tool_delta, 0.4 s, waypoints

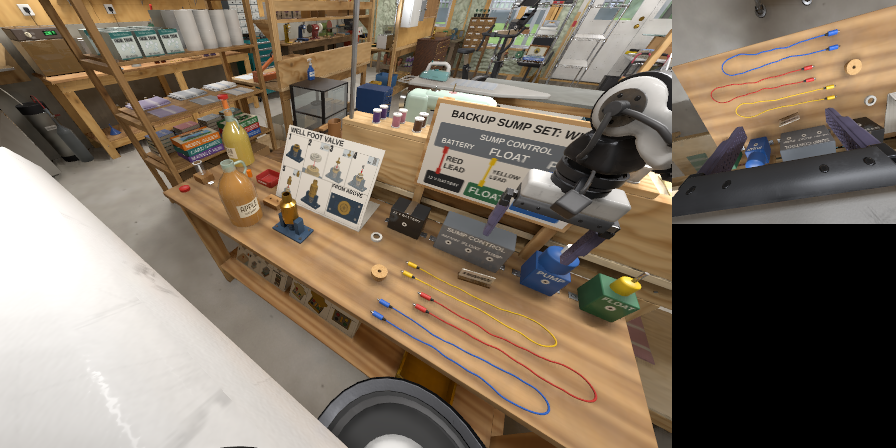R 340 302 264, 0 100 0, -83 0 55, 110. Base. Camera 612, 0 70 72, 100 0 0

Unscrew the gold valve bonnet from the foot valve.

R500500500 B503524500
